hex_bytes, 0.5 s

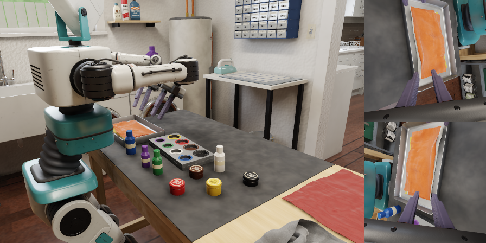R -126 356 1181, -51 83 -22, 69 55 47, 32. L -236 356 1341, -36 83 -42, -69 -55 -48, 32. Base. Camera 448, -1 31 95, 100 3 0

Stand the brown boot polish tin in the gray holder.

80280071D800800800BF17FD802721800800800BF2800800800
